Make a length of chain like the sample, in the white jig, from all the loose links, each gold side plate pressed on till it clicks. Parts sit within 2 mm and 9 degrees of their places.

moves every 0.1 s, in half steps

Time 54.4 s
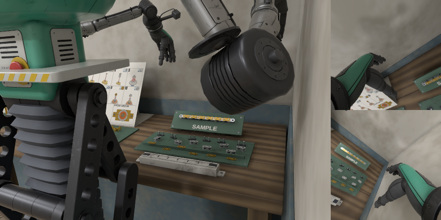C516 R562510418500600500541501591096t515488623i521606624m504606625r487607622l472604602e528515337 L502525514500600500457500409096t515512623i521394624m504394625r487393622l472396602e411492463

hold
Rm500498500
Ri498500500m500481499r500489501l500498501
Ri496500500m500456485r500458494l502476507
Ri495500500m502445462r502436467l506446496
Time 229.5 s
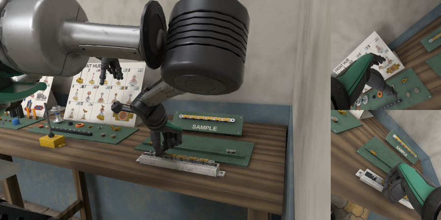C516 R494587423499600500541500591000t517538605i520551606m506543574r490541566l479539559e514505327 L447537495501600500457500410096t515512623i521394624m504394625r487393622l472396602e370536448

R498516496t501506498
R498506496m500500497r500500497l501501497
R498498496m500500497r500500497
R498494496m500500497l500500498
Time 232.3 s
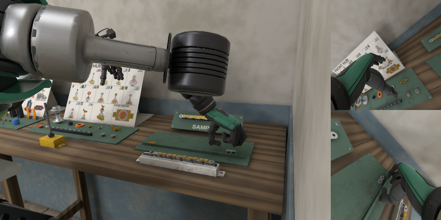C516 R544587429498600499597502474019t517523606i517571608m506543574r490540566l479540559e514514355 L447538496500600500457500410096t515512623i521394624m504394625r487393622l472396602e370536448

R518514502500514498500
hold
hold
R500508502500502498500
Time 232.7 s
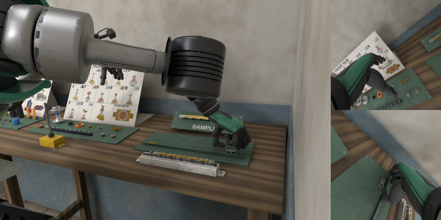C516 R546589430499600499595501468019t517523606i517571608m506543574r490540566l479540559e513515357 L447538496500600500457500410096t515512623i521394624m504394625r487393622l472396602e370536448

R501516506498504498500
R501522506
R502520504500502500500
R502516500
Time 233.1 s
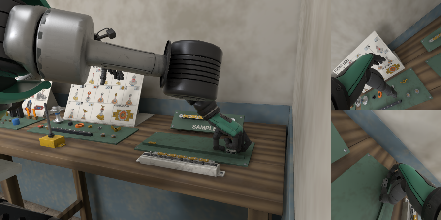C516 R547593431499600498594500466019t517523606i517571608m506543574r490540566l479540559e512517360 L447538496500600500457500410096t515512623i521394624m504394625r487393622l472396602e370536448

R500512500
hold
hold
hold
Rt500505500i500496501
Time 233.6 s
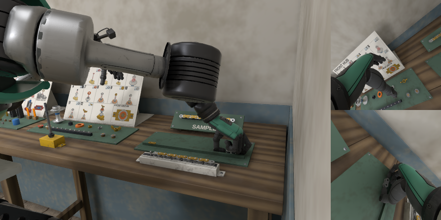C516 R547594431500600499594500465019t517523606i517571607m506543574r490540566l479540559e512517360 L447538496500600500457500410096t515512623i521394624m504394625r487393622l472396602e370536448

hold
Ri501496501
Rt500498500i500499500
Rt500500499i500498499m500500499r500500499l500500499
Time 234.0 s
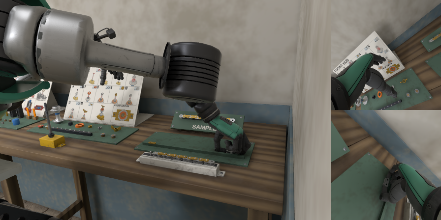C516 R547594431500600499594500465015t517526607i517568608m506543574r490540566l479540559e512517360 L447538496500600500457500410096t515512623i521394624m504394625r487393622l472396602e370536448

Rt500502499i500496499m500500497r500500497l500500497
R498494502
R500480502t501504499i501496499m500500497r500500497
R502468504t501504499i501496499m500500497r500500497l501501498
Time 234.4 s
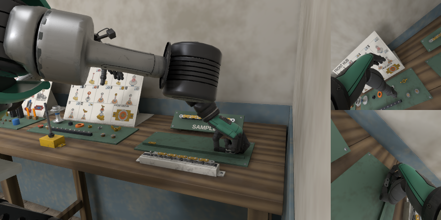C516 R546593431499600498594500466014t517526606i517567607m506544571r490540563l478540557e512517360 L447538496500600500457500410096t515512623i521394624m504394625r487393622l472396602e370536448

R505468509500502500500m500500497l501501498
R508478517500504500500t500504499m500500497r500500497l501501498
R515490530500506500500i500496499m500500497r500500497l500500498
R518500540500508500500
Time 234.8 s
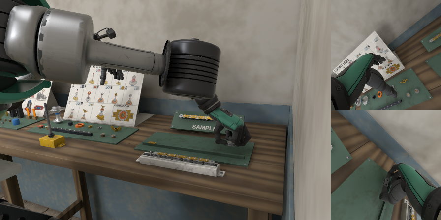C516 R548588434499600499593500463014t517527606i518567608m506544567r490540560l479541554e512516363 L447538496500600500457500410096t515512623i521394624m504394625r487393622l472396602e370536448

R519504542500508500500m500500497r500501498l500500498
R516504536500508500500
R511502525
R506502515m500501499r500501499l500501499
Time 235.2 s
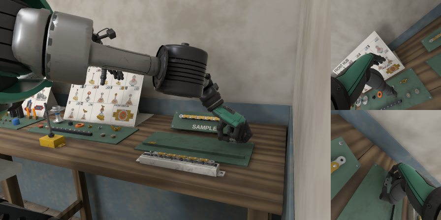C516 R552589442499600498591500459014t517527606i517567608m506544564r490541558l479541552e508518373 L447538496500600500457500410096t515512623i521394624m504394625r487393622l472396602e370536448

hold
hold
Rr499501499
hold
R500502498
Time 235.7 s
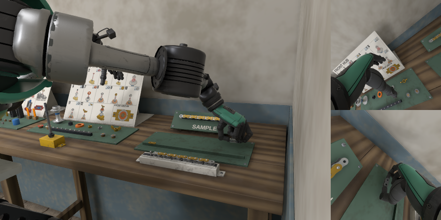C516 R552589443499600498591500459014t517527606i517567608m506545564r490542557l478542551e507518374 L447538496500600500457500410096t515512623i521394624m504394625r487393622l472396602e370536448

R500510498
R502518500500502500500
R500520500
R500516500
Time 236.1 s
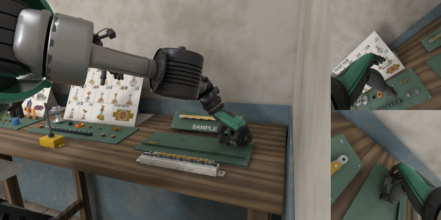C516 R552593442499600498591500458014t517527606i517567608m506545564r490542557l478542551e506519375 L447538496500600500457500410096t515512623i521394624m504394625r487393622l472396602e370536448

R500512500
R500508500
hold
hold
R500502500
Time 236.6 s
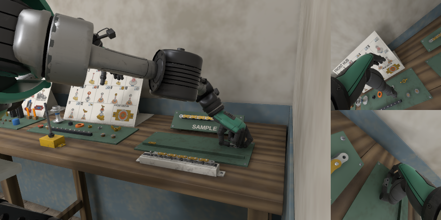C516 R552594442499600499591500458014t517527606i517567607m506545564r490542557l478542551e506520375 L447538496500600500457500410096t515512623i521394624m504394625r487393622l472396602e370536448

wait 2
Rt500502499i500498499
Rt499500500i500499500
Rt500499500i500501500
Rt500498500i500502500
Rt500497500i500503500
Rt500496500i500503500
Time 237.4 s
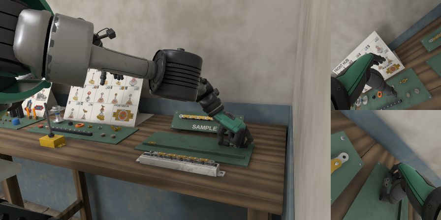C516 R552594442499600499591500458017t517524606i517569607m506545564r490542557l478542551e506520375 L447538496500600500457500410096t515512623i521394624m504394625r487393622l472396602e370536448

Ri499503500
Rt499497500i499503501
R500490500i499503501
R500468500
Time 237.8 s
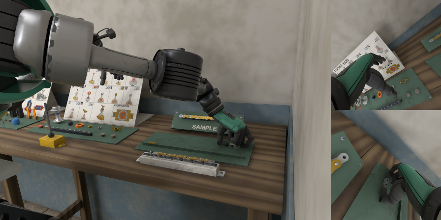C516 R552593442499600498591500458022t516521606i517572607m506545564r490542557l478542551e506520375 L447538496500600500457500410096t515512623i521394624m504394625r487393622l472396602e370536448

R500460500t500500501m500500502r500499501l500499501e511478493
R500474500t501501500i500499500m500499505r500500503l500498504
Rm500500506r500499504l500499503
Rm500500506r500499507l501498503
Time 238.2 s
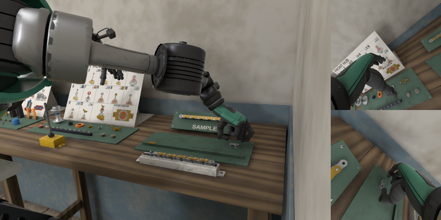C516 R552589442499600499591500458021t517522606i517572607m506544569r490541560l478540555e508517374 L447538496500600500457500410096t515512623i521394624m504394625r487393622l472396602e370536448

Rm500500505l501499504
R500500500500498500500t500502500i500498500m500499504r500500505l501499505
R500498500500494500500t500505500i500495500
R500496500500486500500r500500501
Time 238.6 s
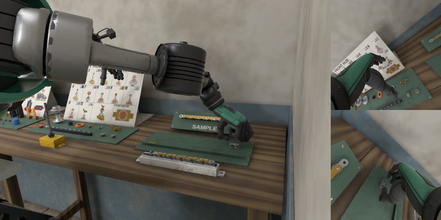C516 R552588443499600498592500461016t517525606i517569608m506543574r490541566l479539559e508517374 L447538496500600500457500410096t515512623i521394624m504394625r487393622l472396602e370536448

R502496500500472500500i500495500m500500501
R504498498500458500500t500502500i500495500
R504498496500448500500
R504498498500440500500t500502500
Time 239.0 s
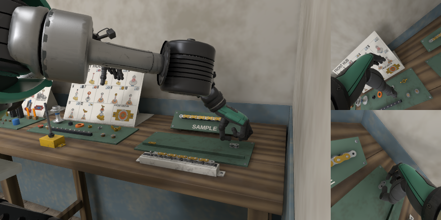C516 R553588442500600498599500490011t517528606i518564608m506543574r490540566l479539560e511516366 L447538496500600500457500410096t515512623i521394624m504394625r487393622l472396602e370536448

R504498498500436500500t500503500i500499500
R504498498502436502500t500501500
R504498498502436502500t501501499i501497499m500501499r500500499l500500499e514482449
R504498498502436500500t501501500i500499500m500501500r500499500l500501500
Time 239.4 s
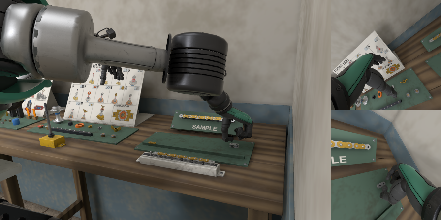C516 R554588442499600498594501534008t517530606i518562607m506543574r490540566l479539559e514513356 L447538496500600500457500410096t515512623i521394624m504394625r487393622l472396602e370536448

R504498498502436500500i500498500r501500500
R504500498502436502500i500501501m500500501r500500501
R504500500502436502500i500501500
R506500499500436500500l500499500
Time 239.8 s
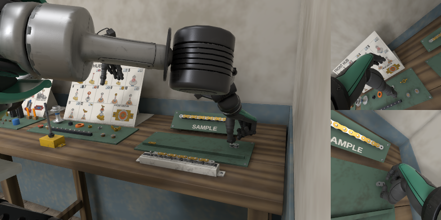C516 R555588442499600498570502572007t518531606i518563608m506544574r490540566l478540560e515511349 L447538496500600500457500410096t515512623i521394624m504394625r487393622l472396602e370536448

R506500499500442500500
R504500500502450502500
R502500500502464502500
R502500500502476500500
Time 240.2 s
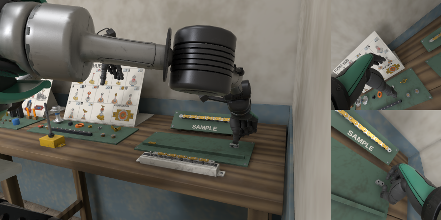C516 R555588442499600498544502590008t518531606i518563608m506544574r490540566l478539560e515511347 L447538496500600500457500410096t515512623i521394624m504394625r487393622l472396602e370536448

hold
hold
hold
R492508501500498500500
R486516502502496500500
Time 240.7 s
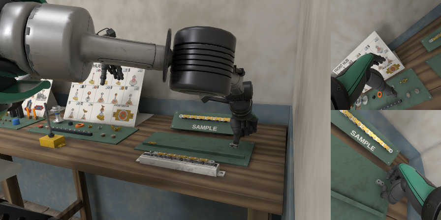C516 R555589442500600499541502591008t518531606i518563608m506544574r490540566l478539560e515512347 L447538496500600500457500410096t515512623i521394624m504394625r487393622l472396602e370536448

R483522504
R490522503500498500500
R496518502
R500514498
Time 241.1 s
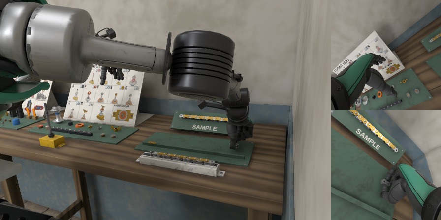C516 R553593443499600499539501592008t518531606i518563608m506544574r490540566l478539560e515514348 L447538496500600500457500410096t515512623i521394624m504394625r487393622l472396602e370536448

R500508498
hold
hold
Rt500505500i500496500
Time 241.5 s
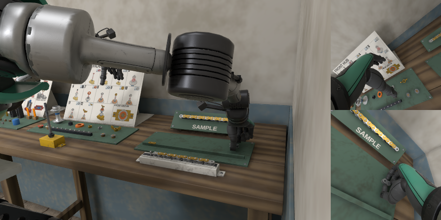C516 R553594443500600499540501592008t518531606i518563607m506544574r490540566l478539560e515514348 L447538496500600500457500410096t515512623i521394624m504394625r487393622l472396602e370536448

hold
Ri500496500
Ri501496501
Rt500498500i500499500
